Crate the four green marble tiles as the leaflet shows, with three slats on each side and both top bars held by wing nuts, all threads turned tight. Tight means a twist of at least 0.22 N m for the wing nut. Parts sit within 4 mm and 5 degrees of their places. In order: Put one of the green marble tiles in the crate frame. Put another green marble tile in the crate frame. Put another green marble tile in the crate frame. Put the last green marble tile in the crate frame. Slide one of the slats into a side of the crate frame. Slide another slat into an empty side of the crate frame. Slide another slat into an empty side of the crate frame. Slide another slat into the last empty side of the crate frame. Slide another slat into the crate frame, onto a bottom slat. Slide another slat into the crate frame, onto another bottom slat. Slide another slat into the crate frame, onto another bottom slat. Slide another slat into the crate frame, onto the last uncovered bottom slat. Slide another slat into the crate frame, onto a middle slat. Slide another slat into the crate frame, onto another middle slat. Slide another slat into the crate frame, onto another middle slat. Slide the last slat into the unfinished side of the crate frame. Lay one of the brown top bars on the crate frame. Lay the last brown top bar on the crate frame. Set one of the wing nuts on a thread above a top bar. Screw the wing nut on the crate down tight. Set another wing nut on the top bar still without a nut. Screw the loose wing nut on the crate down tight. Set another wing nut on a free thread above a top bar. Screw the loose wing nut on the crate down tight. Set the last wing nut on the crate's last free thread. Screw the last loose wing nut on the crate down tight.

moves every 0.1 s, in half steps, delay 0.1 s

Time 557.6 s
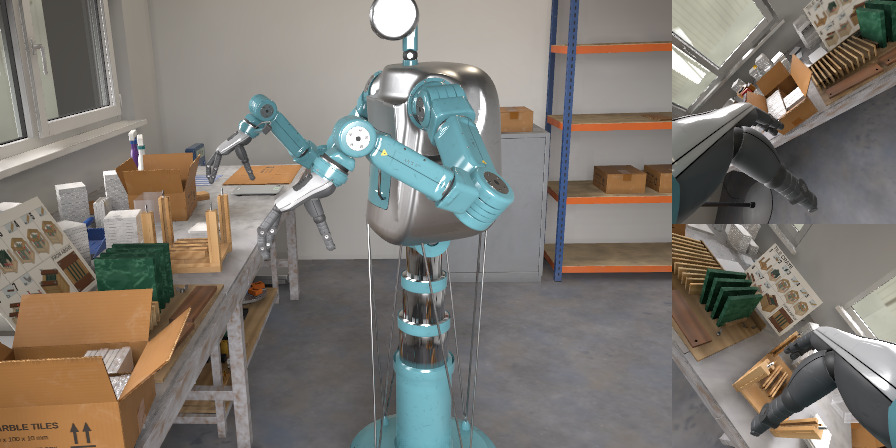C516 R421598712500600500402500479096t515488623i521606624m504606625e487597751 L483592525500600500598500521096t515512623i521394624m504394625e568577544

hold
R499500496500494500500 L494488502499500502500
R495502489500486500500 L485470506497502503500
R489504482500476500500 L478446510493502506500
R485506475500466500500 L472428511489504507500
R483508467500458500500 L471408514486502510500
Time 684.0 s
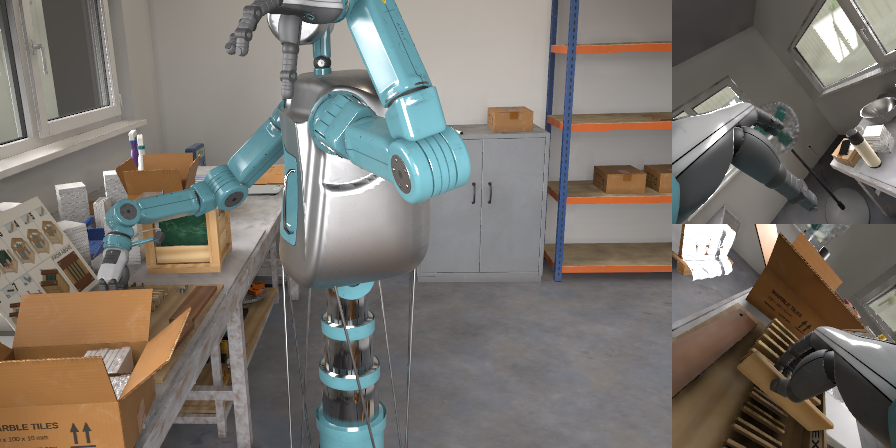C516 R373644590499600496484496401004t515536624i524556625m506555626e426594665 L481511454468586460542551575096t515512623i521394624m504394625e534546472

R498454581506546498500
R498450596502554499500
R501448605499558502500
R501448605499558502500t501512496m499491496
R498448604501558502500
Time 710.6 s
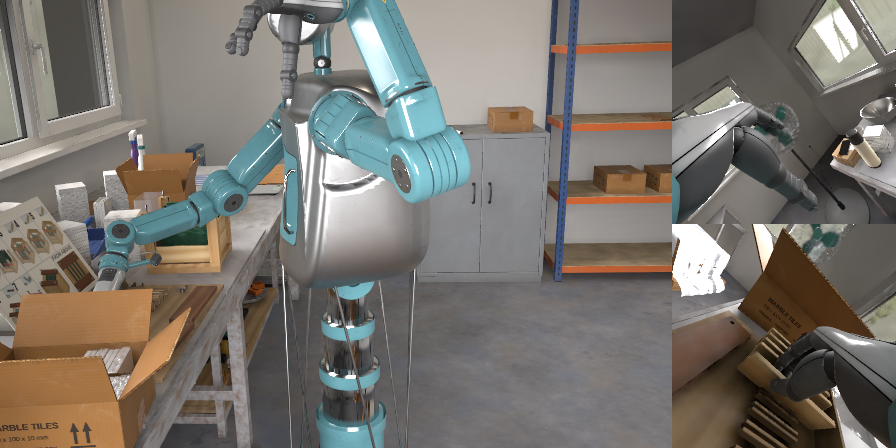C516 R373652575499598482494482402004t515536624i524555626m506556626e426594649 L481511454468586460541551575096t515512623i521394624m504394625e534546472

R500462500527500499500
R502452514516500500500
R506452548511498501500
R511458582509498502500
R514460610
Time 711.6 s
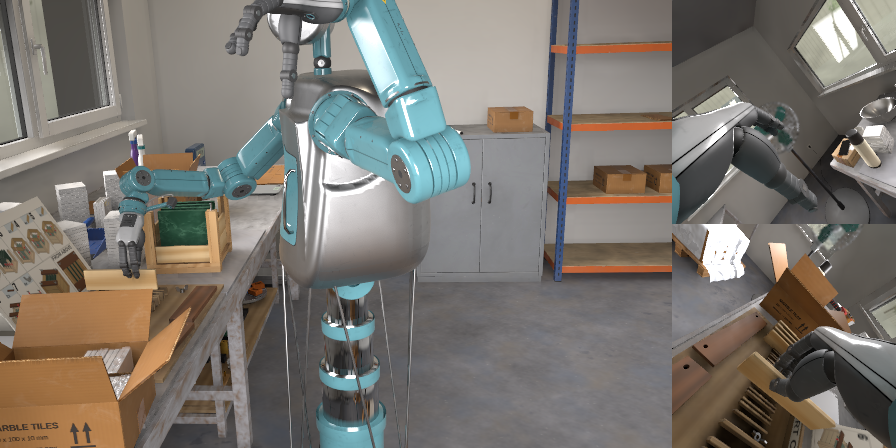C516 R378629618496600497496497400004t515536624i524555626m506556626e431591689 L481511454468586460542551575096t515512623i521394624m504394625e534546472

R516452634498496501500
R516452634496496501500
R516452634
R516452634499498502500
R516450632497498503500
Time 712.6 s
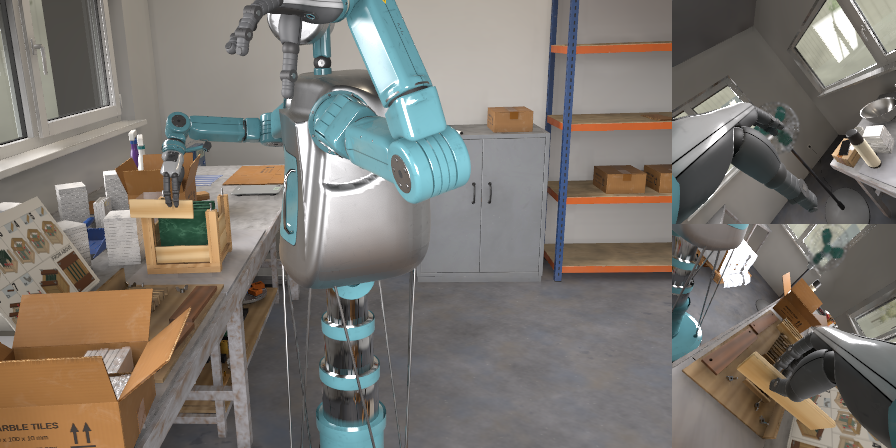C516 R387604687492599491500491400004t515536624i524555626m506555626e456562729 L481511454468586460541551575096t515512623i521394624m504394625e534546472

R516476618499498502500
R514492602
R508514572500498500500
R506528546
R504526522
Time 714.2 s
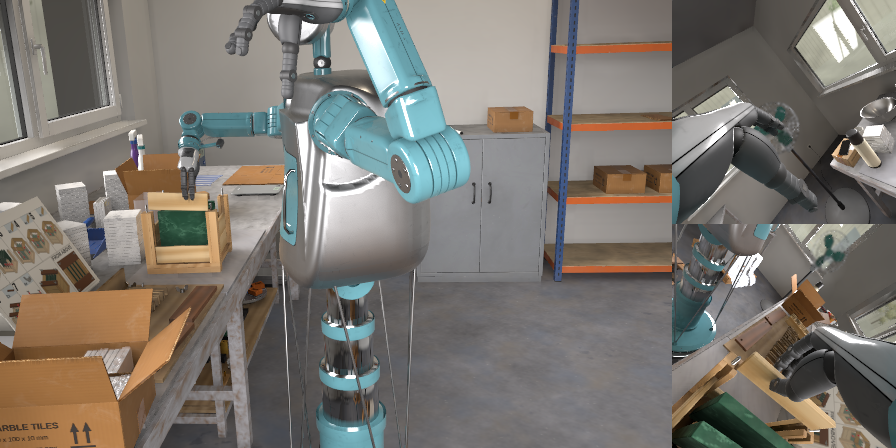C516 R390609709492599491501492400004t515536624i524555626m506555626e459562730 L481511454468586460542551575096t515512623i521394624m504394625e534546472

R502508501
R500510500
R498512501499500498500
R498518501501500496500
R498522501500500494500
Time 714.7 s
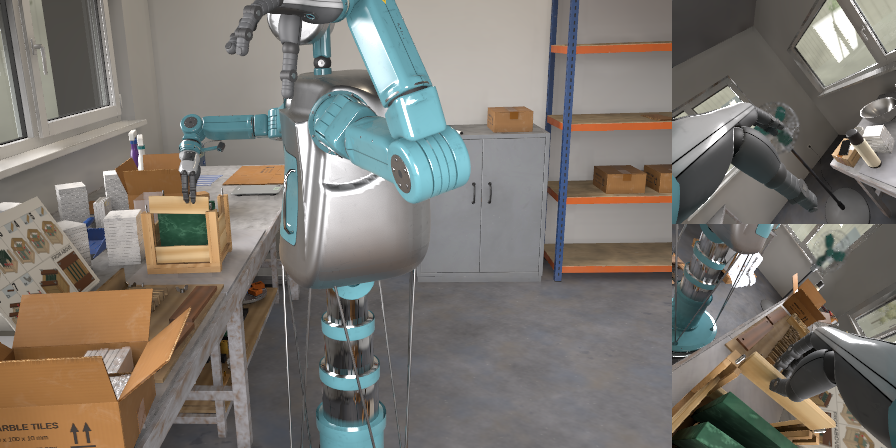C516 R390612710493599491501491400004t515536624i524555626m506555626e458563729 L481511454468586460541551575096t515512623i521394624m504394625e534546472

R498516501e491502496
hold
hold
hold
hold
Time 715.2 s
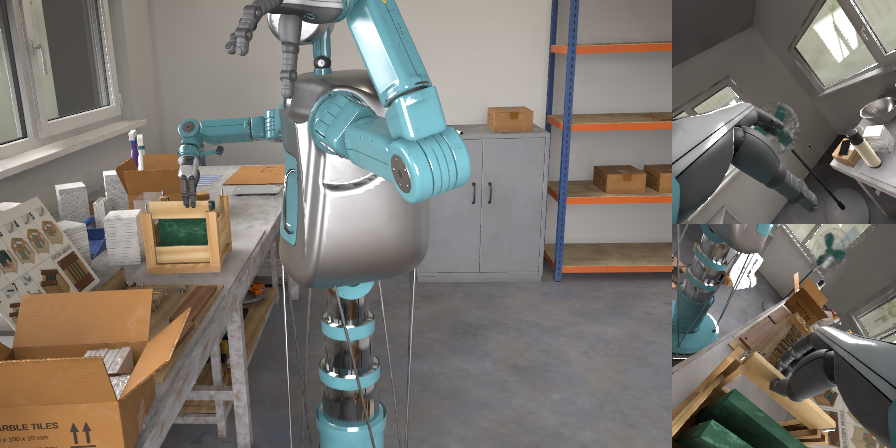C516 R390615710495600491501491400004t515536624i524555626m506555626e457563729 L481511454468586460541551575096t515512623i521394624m504394625e534546472

R500510500506500500500
R502520499514500498500
R503524497522500496500
R503526497528500497500
R503532495534500495500
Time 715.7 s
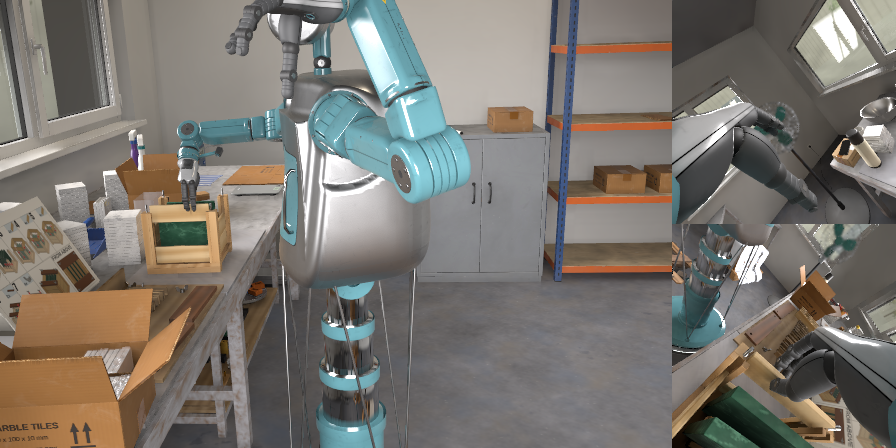C516 R390618710497600503501503400004t515536624i524555626m506555626e457562729 L481511454468586460541551575096t515512623i521394624m504394625e534546472

R502538493538502494500
R503546495530502496500
R501552498516500498500
R502554501
R503550503
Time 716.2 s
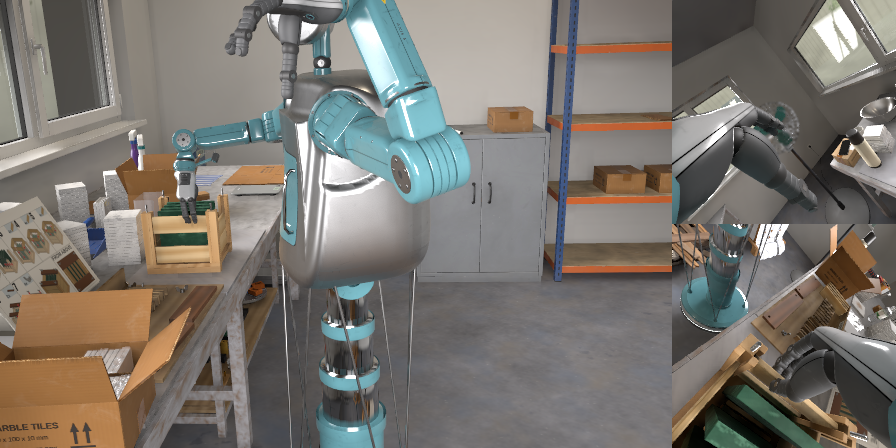C516 R390629709499597525501525403005t515535624i524555626m506555625e455566727 L481511454468586460541551575096t515512623i521394624m504394625e534546472

R503540503502500499500
R502530501
R503518503
hold
hold
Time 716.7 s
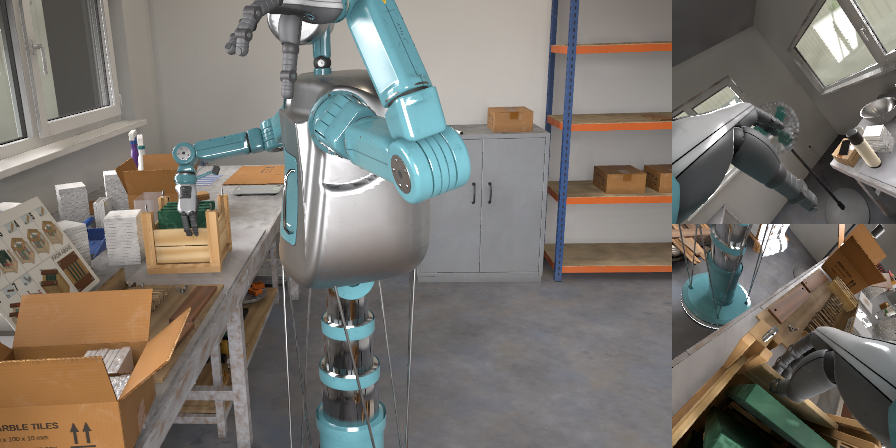C516 R390636709499597525501525403005t515535624i524555626m506555625e455570726 L481511454468586460541551575096t515512623i521394624m504394625e534546472

hold
R504504501t501507498i499497499m500497499
R504500499t500501500i500499500m500499500
R504482499t500499500i500501500m500501500
R502458499t500499500i500502500m500502500
R500430500t501499500i500503500m500502500
R499412496t501502500i500499500m500499500
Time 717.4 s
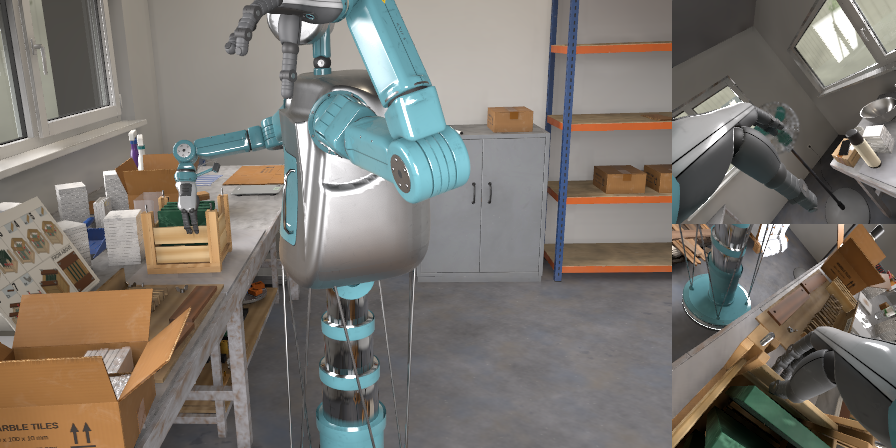C516 R391631709500597526501526403009t514533625i524557626m506557626e456565728 L481510454468586460541551575096t515512623i521394624m504394625e534546472

R497400480494500500500t501496500i500506500m500505500
R495402458487502499500t500497500m500506500
R490442420481502499500
R486490390479502499500
R481522373479502499500
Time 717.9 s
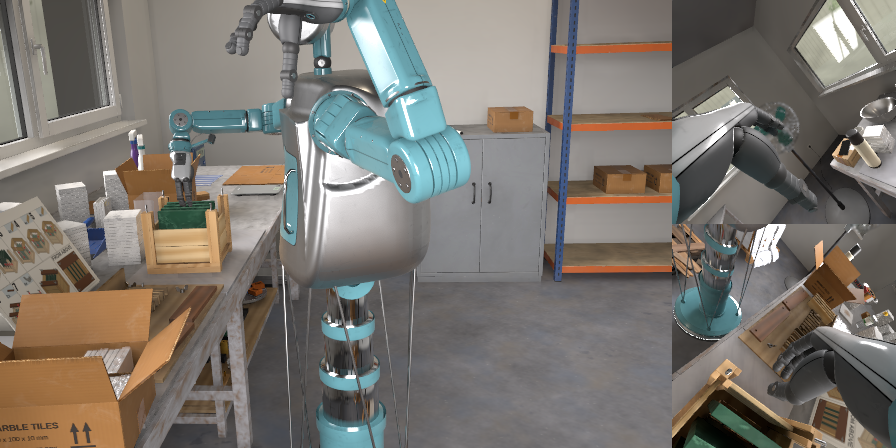C516 R389611696500599517500517401018t515530625i524563626m506563626e453563727 L481511454468586460541551575096t515512623i521394624m504394625e534546472

R481532371480502501500t500501500
R483534370480502501500
R483536370484502500500
R483536370490502501500
R483536370
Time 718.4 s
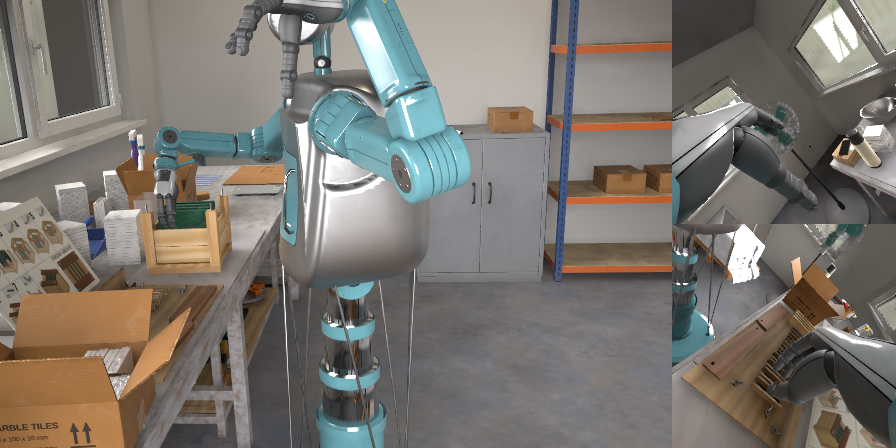C516 R384619662500600501498501400017t515531625i524563626m506563626e443580714 L481510454468586460541551575096t515512623i521394624m504394625e534546472

R483534370
R483534370498502501500
R483534370494502502500
R485534372490502501500
R485536372486502502500
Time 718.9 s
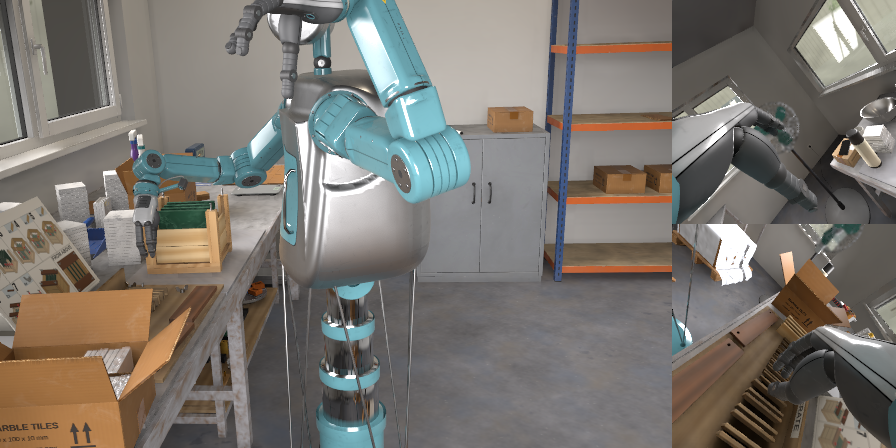C516 R380628628500600498497498400017t515531625i524563626m506563626e433591692 L481511454468586460541551575096t515512623i521394624m504394625e534546472

R483536372484502502500
R484536374484502502500
R484534374484502502500
R484536374482502503500
R483536378482502503500
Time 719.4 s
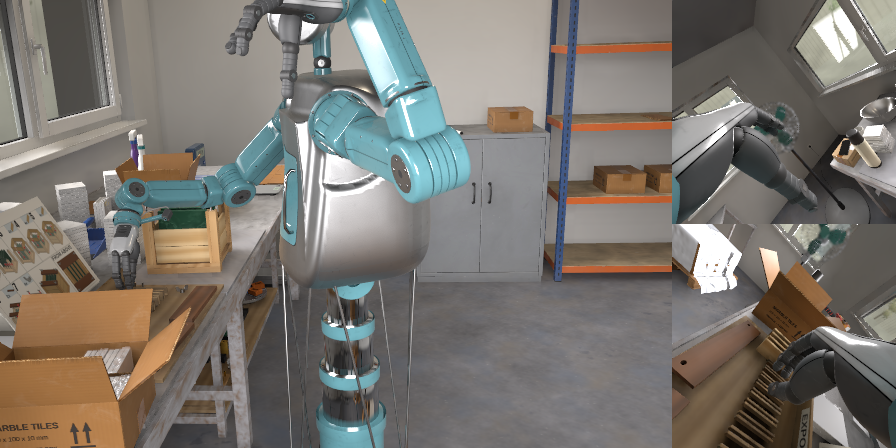C516 R376637594500599485496485401017t515531625i524563626m506563626e428596667 L481511454468586460541551575096t515512623i521394624m504394625e534546472

R485536394484502502500
R488538412488502501500
R491540440
R495538464496502501500
R496524485
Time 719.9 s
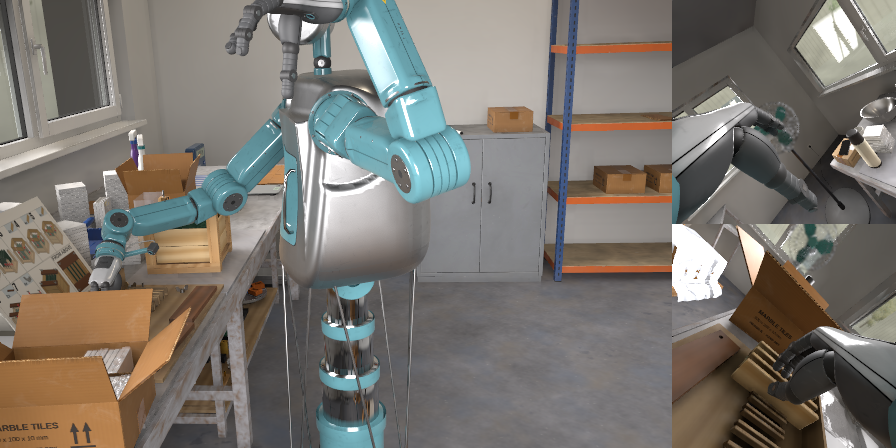C516 R372647571499597475495475403017t515531625i524563626m506563626e427593647 L481511454468586460541551575096t515512623i521394624m504394625e534546472

hold
hold
hold
hold
Re494496508
Re486488516
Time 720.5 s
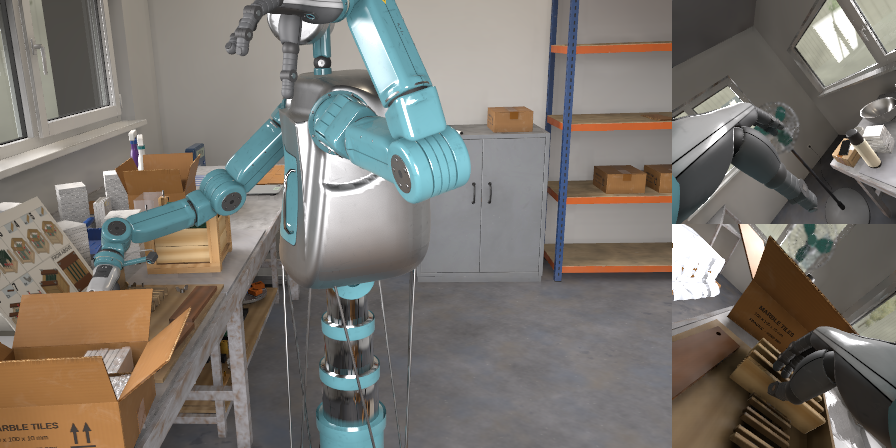C516 R372649569499597474494474404017t515531625i524563626m506563626e426593647 L481511454468586460541551575096t515512623i521394624m504394625e534546472

R500498500e478482520
R500500500e476480521
Re476478519
Re477476514
Re478474512
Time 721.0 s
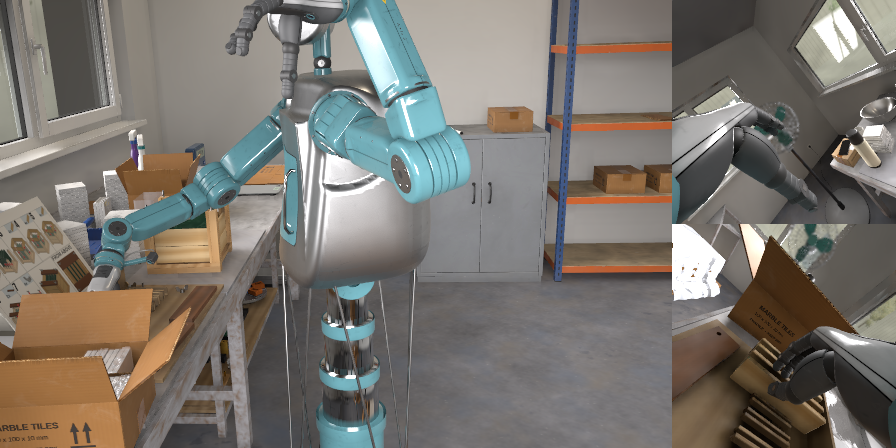C516 R372649569499597474494474404017t515531625i524563626m506563626e421588651 L481511454468586460541551575096t515512623i521394624m504394625e534546472

Re480474509
Re481474505
Re482474503
Re484474502
Re484474500
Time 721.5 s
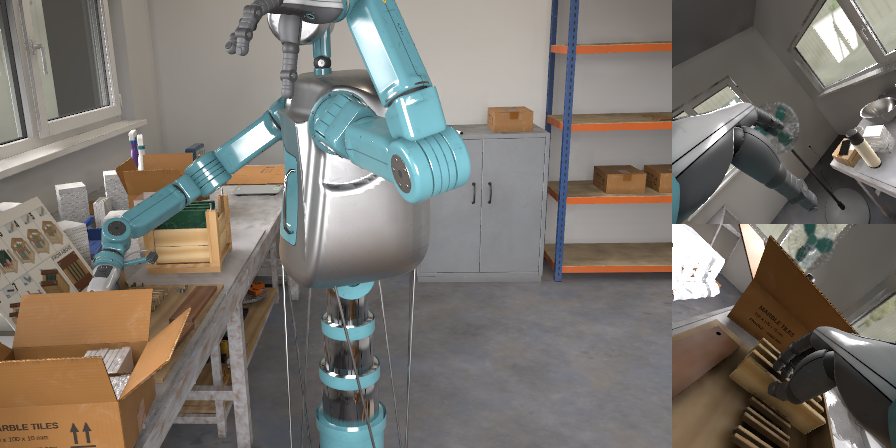C516 R372649569498597474494474404017t515531625i524563626m506563626e416581653 L481511454468586460541551575096t515512623i521394624m504394625e534546472

Re485474498
Re486474495
Re488476493
R484500502
R465502507
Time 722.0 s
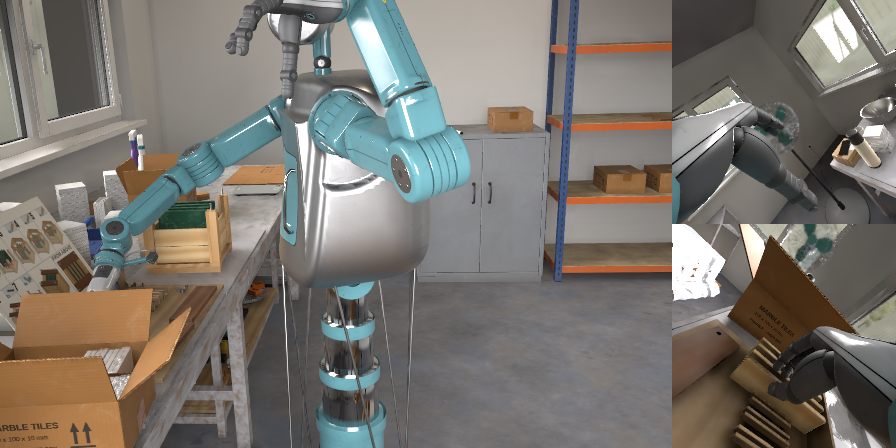C516 R372649569498597474494474404017t515531625i524563626m506563626e413575651 L481510454468586460541551575096t515512623i521394624m504394625e534546472

R453504510
R463508510502498499500
R483512506
R497512503501502502500
R499510504501502502500
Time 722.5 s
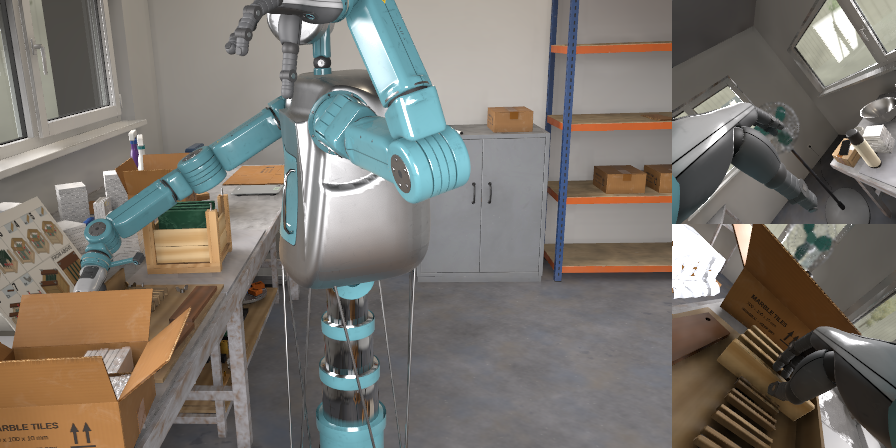C516 R364650571499597474495474404017t515531625i524563626m506563626e418577635 L481511454468586460541551575096t515512623i521394624m504394625e534546472

R498506509
R498506509502500499500t500500499
R498504507
R499498504
R506494500
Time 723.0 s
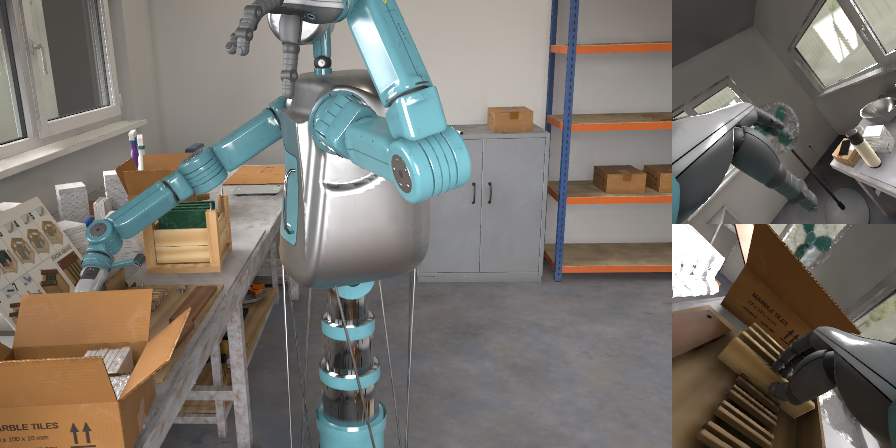C516 R364650572498597474495474404017t515531624i524563626m506563625e417577638 L481511454468586460541551575096t515512623i521394624m504394625e534546472

R525492492e481502571
R545492484e484502572
R547492484e490498556
R529496491e495496528
R510498497e500498508
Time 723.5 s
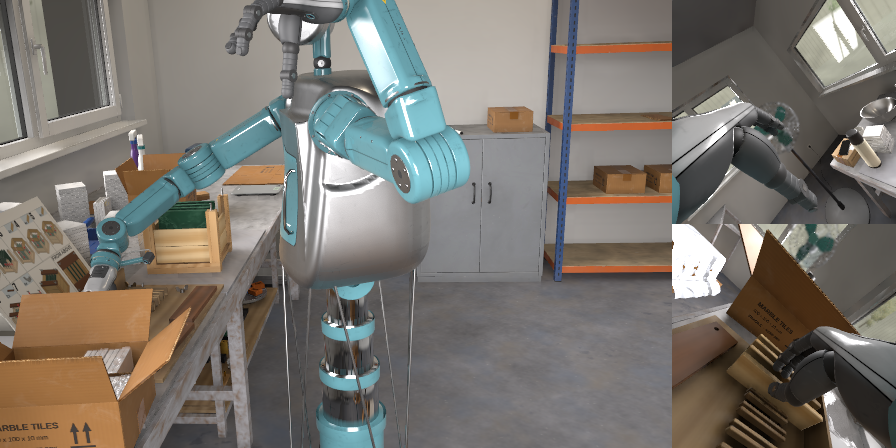C516 R372649569498597475495475403017t515531624i524563626m506563626e414577653 L481510454468586460541551575096t515512623i521394624m504394625e534546472

hold
R500500500
hold
hold
hold
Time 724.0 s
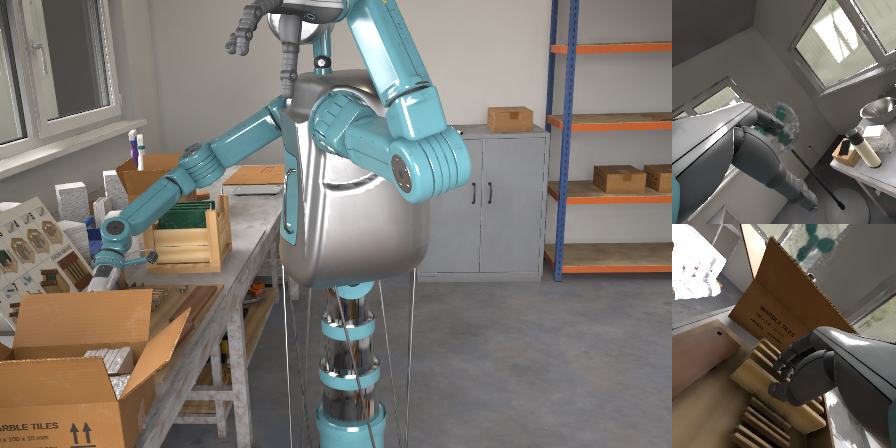C516 R372649569498597475495475403017t515531624i524563626m506563626e414577652 L481511454468586460541551575096t515512623i521394624m504394625e534546472

hold
hold
hold
hold
hold
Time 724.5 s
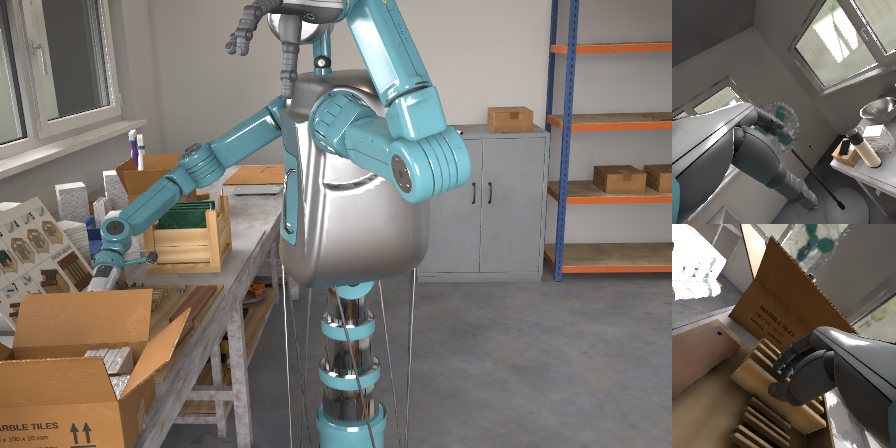C516 R372649569498597475495475403017t515531624i524563626m506563626e414577652 L481511454468586460541551575096t515512623i521394624m504394625e534546472

hold
hold
hold
hold
hold
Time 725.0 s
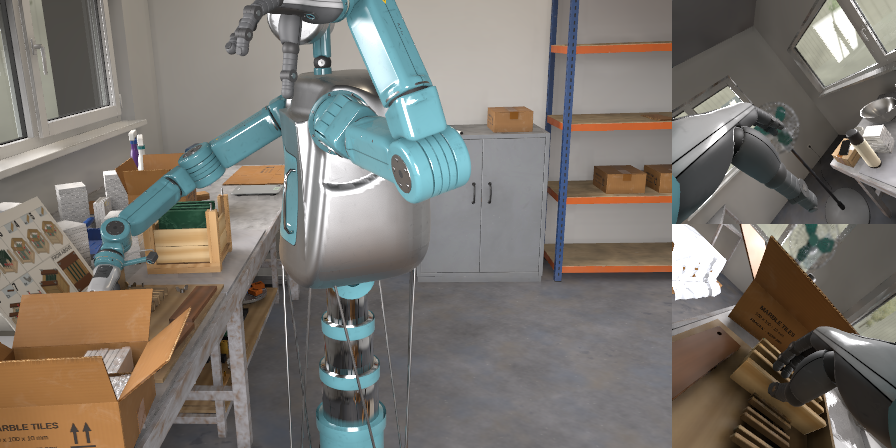C516 R372649569498597475495475403017t515531624i524563626m506563626e414577652 L481511454468586460541551575096t515512623i521394624m504394625e534546472

hold
hold
hold
hold
hold
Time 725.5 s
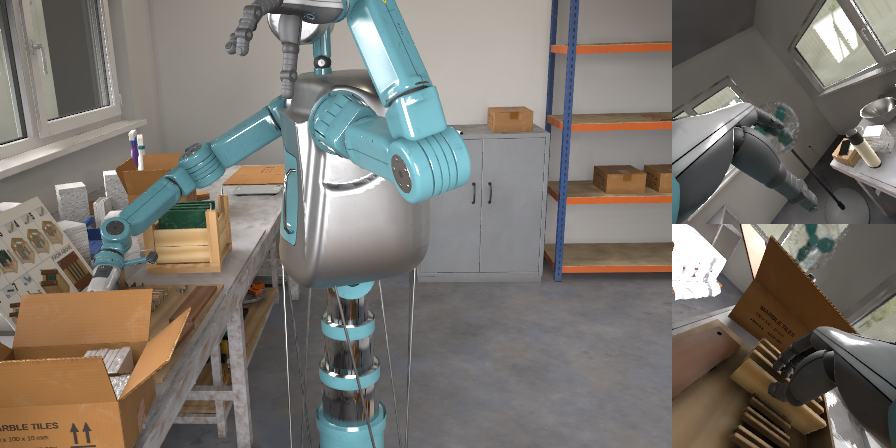C516 R372649569498597475495475403017t515531624i524563626m506563626e414577652 L481511454468586460541551575096t515512623i521394624m504394625e534546472

hold
R499510498498500499500
R499518498
R502522499
R500518500
R502516501
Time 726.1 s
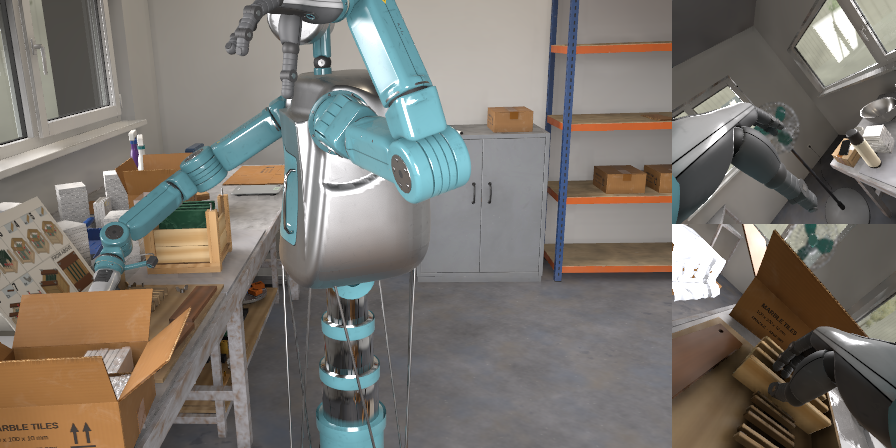C516 R372652569499596474494474404017t515531624i524563626m506563626e416580649 L481511454468586460541551575096t515512623i521394624m504394625e534546472

R501510502t500502501i500496500m500497500
Rt500504501i500493500m500494500
R498502501t500505500
Rt500506499i499493499m500494499
Rt500506499i499493499m500494499
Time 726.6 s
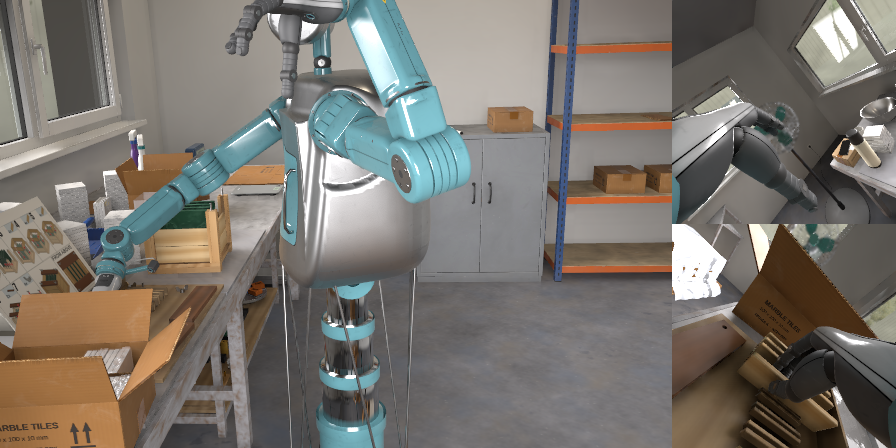C516 R372654569499596474494474404008t515535625i524557626m506558626e417581648 L481511454468586460541551575096t515512623i521394624m504394625e534546472

Rt500501499i499498499m500499499
Rt501507498i499497499m500498499
Rt501512496i499495498m499497498
Rt502515495i499494497m499495497
R501494498504500499500i498493497
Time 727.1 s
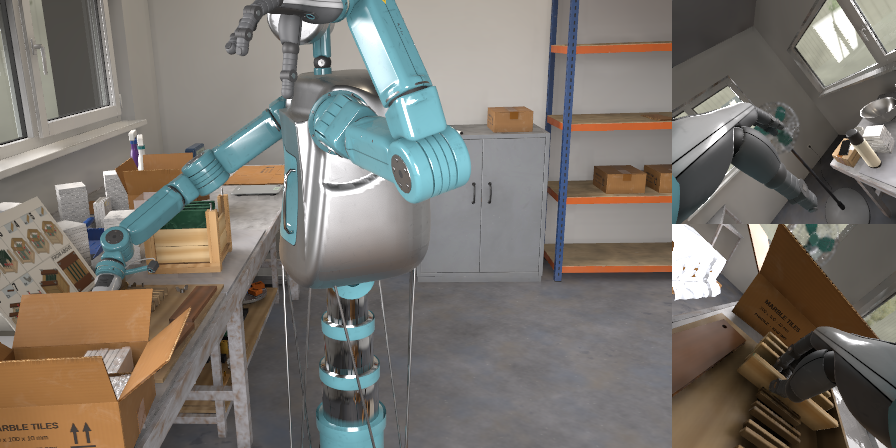C516 R372654569499596474494474404005t515536624i524555626m506556625e417581648 L481511454468586460541551575096t515512623i521394624m504394625e534546472

R501486498510500499500m500494498
R499480496522500498500t501513496
R498474494531500498500
R499464496527506499500e468430490
R498456507518516499500
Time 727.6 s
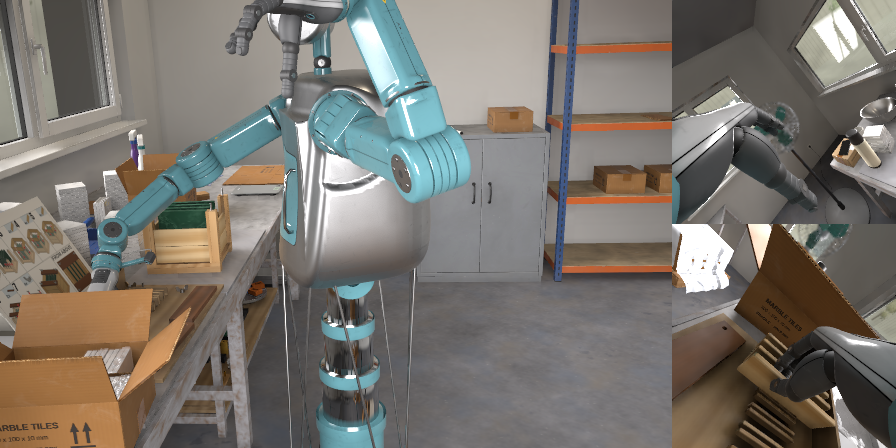C516 R372649569500599490494490401004t515536624i523555625m506556625e411570646 L481511454468586460541551575096t515512623i521394624m504394625e534546472

R497456538512526499500
R501460558510532499500e469406549
R502472555506528498500e480420536
R503484536502520499500e490444517
R502490524502514499500e495458505
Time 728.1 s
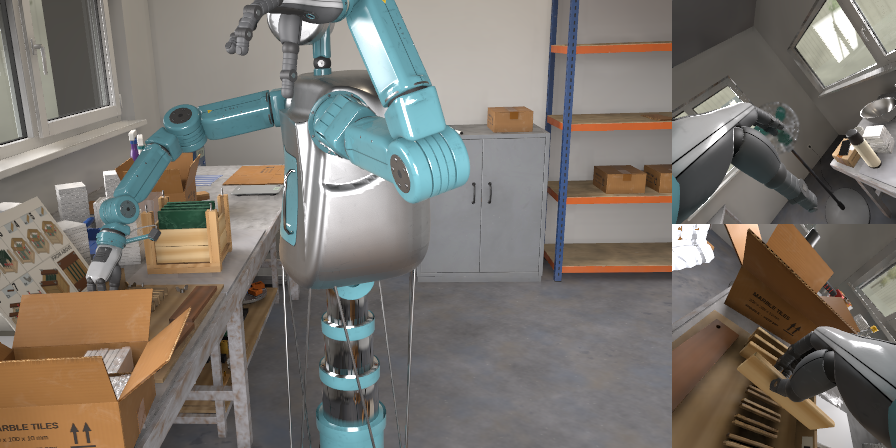C516 R372640579499600499472499404004t515536624i523555625m506556626e405549655 L481510455468586460541551575096t515512623i521394624m504394625e534546472

R502490522501512498500e498458501
R500488523499512498500e498456494
R498490525500512500500e500456494
R498492523501512502500e501458489
R507494519499510498500e501480510 Le499500498
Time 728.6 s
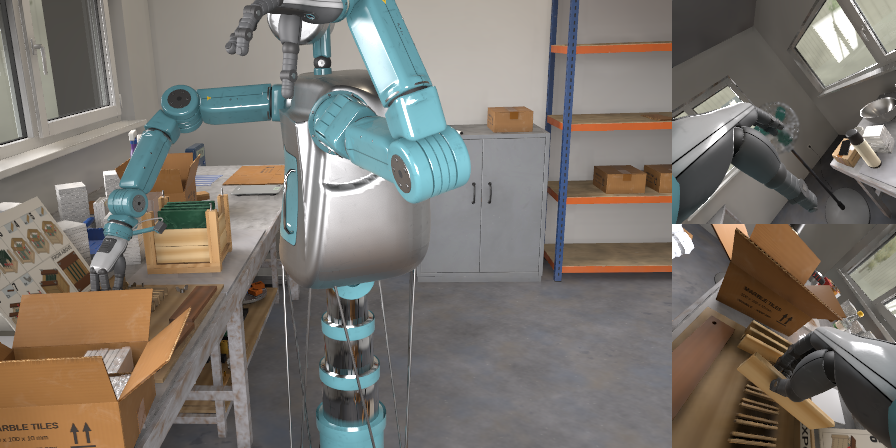C516 R372638586498600499461499408004t515536624i523555625m506556626e405539653 L481511454468586460541551575096t515512623i521394624m504394625e534546472

R516496514499508496500e498532565
R502486539500518500500e501568615
R487470576501534504500e512552635 Le501500502
R487454601501546504500e526522632
R497450608499554504500e536506623
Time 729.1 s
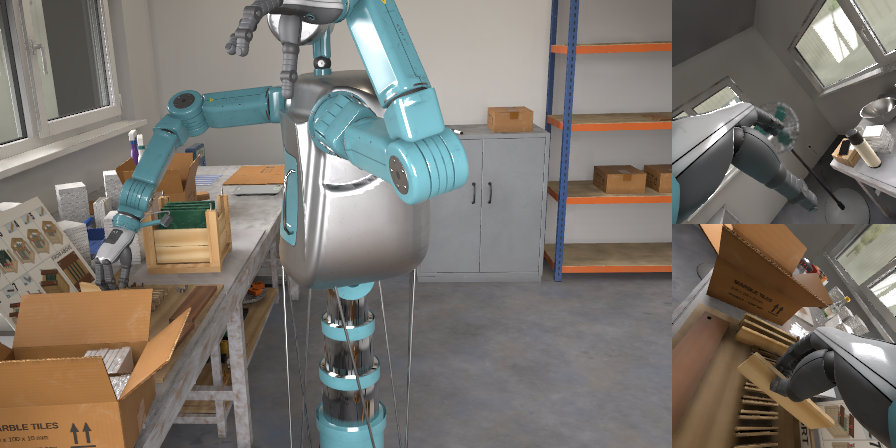C516 R372633598499600500445499417004t515536624i523555625m506556626e407547680 L481510454468586460542551575096t515512623i521394624m504394625e534546472

R499450614499558504500e541496609
R498452618501558504500e544488596
R498452620502558501500e547484587
R500452618502558501500i499494498m499493496e549482578
R500452618502558501500e552482571
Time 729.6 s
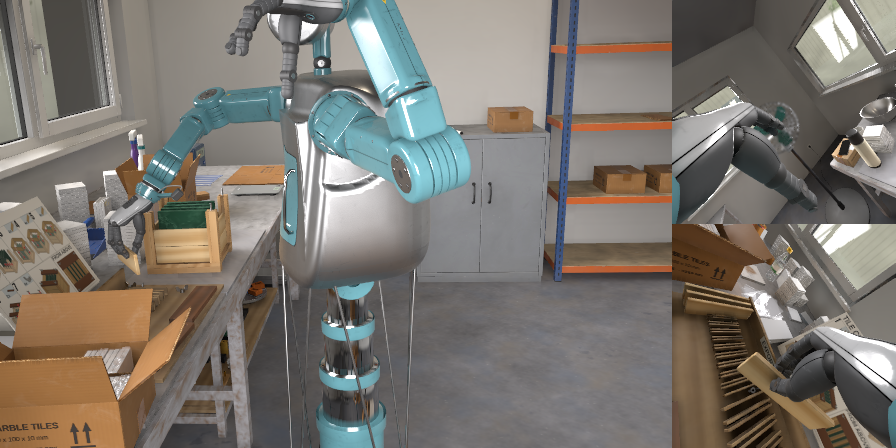C516 R372620628496600501411497455004t515536624i523555625m506556626e419545705 L481510454468586460542551575096t515512623i521394624m504394625e534546472

R500452618502558501500e551484561
R498452618502558501500e554488558
R500454618502558501500e552492549
R500454620502558499500e550488543
R498460620504558499500
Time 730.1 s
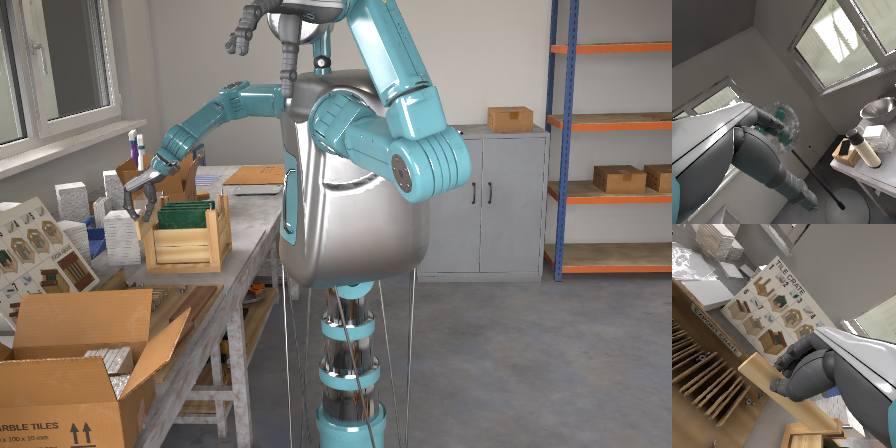C516 R372607659495600505400494506004t515536624i524556625m506555625e434542720 L481510454468586460541551575096t515512623i521394624m504394625e534546472

R497466623504558499500
R497478625504558499500
R498486627504558499500
R498494629504558501500
R498498629504558501500
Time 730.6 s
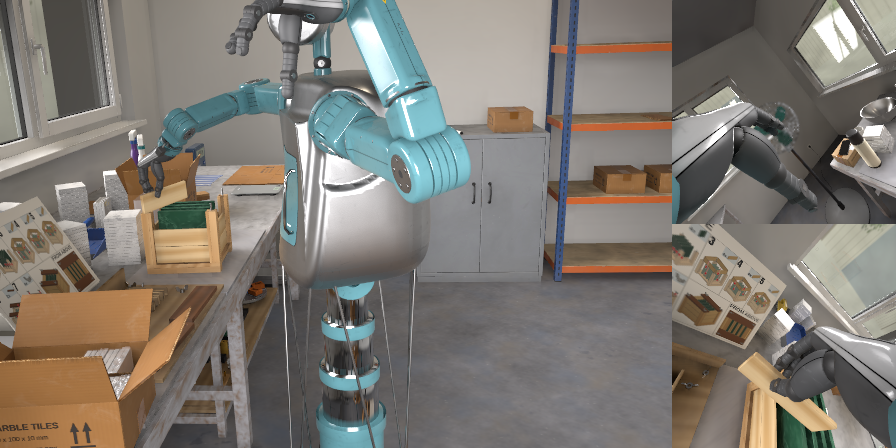C516 R371600692498600509417494555004t515536624i524556625m506555625e444542727 L481511454468586460541551575096t515512623i521394624m504394625e534546472

R498502629504558499500
R498500629502558499500
R498500629504558499500
R498500629504556499500e491494498
R497500625504556499500
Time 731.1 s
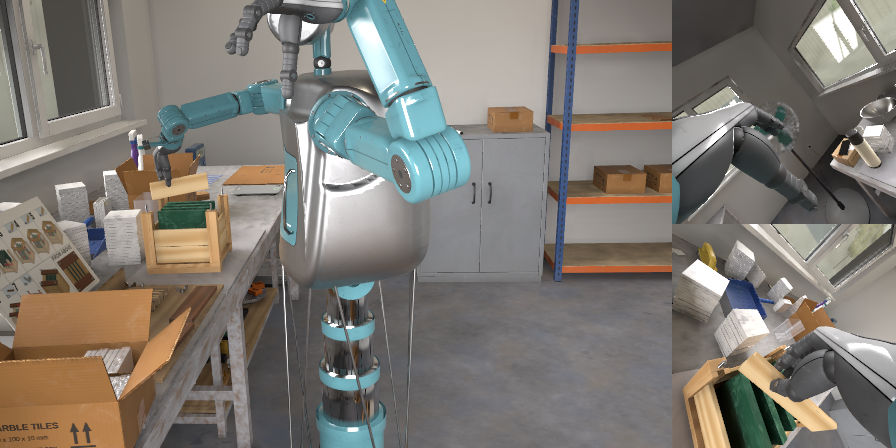C516 R371600725504599510456493589004t515536624i524556625m506555625e447542728 L481511454468586460541551575096t515512623i521394624m504394625e534546472

R497498623504554501500
R498504610504550499500
R497506592502540499500
R496518563502524499500
R497526538
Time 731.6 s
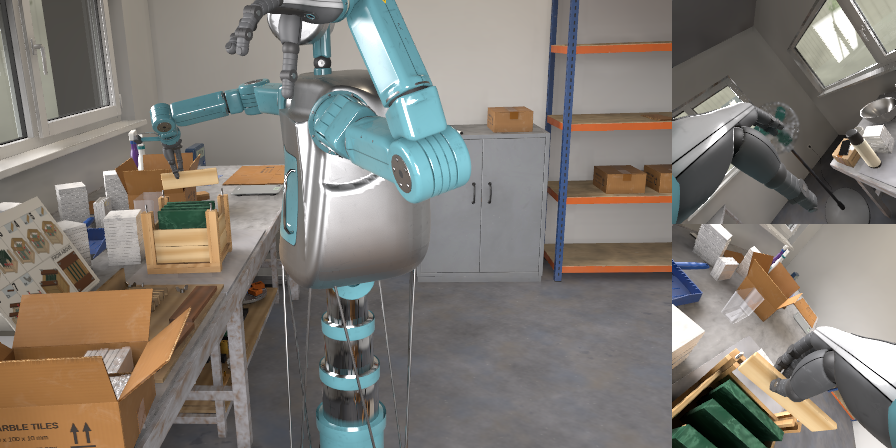C516 R371601754509599509497491600004t515536624i524556625m506555625e439542724 L481511454468586460542551575096t515512623i521394624m504394625e534546472

R498522517
R500508506
Rt501513496m500494498
hold
hold
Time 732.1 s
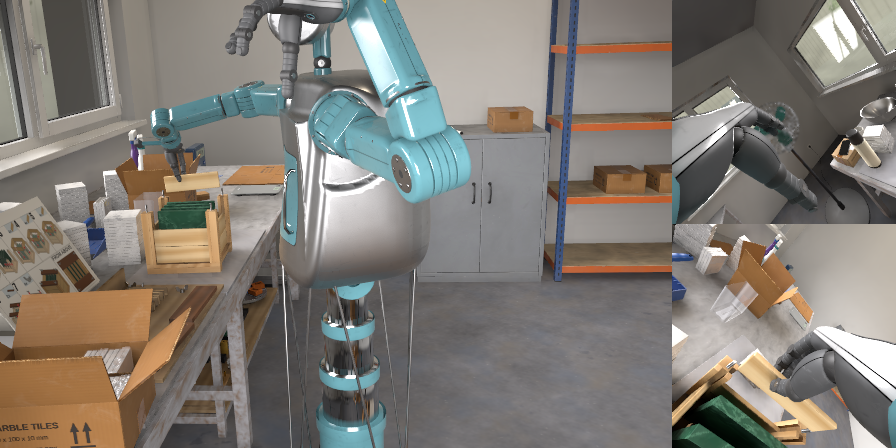C516 R371605757509599509499491600004t515536624i524556625m506556625e439543724 L481511454468586460541551575096t515512623i521394624m504394625e534546472

hold
R500510500
R500520500498502499500
R498522501
R498516499
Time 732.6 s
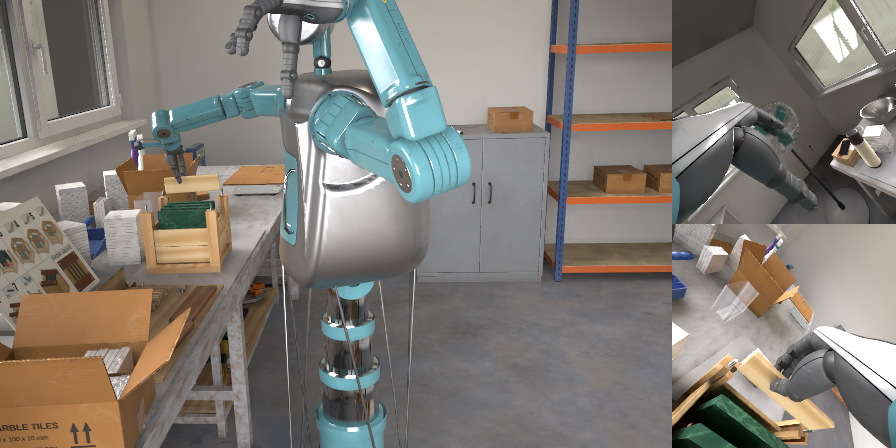C516 R371607757510599508499492600004t515536624i524556625m506556626e438544723 L481511454468586460541551575096t515512623i521394624m504394625e534546472

R498512499
R498510501
R498508501
R498508499
R498508499
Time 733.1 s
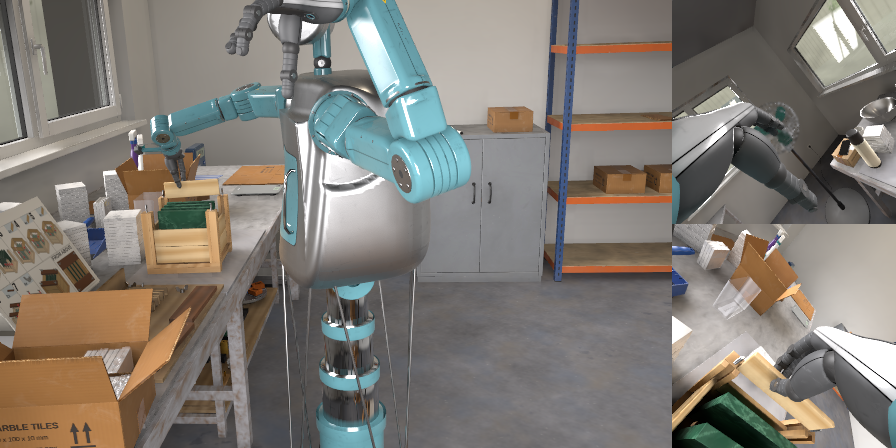C516 R370610757510599508499492600004t515536624i524556625m506556626e437545722 L481511454468586460541551575096t515512623i521394624m504394625e534546472

R500512500501500502500
R502518501499500504500
R504524501500500506500
R500528500498500507500
R498528501495500505500e498502499
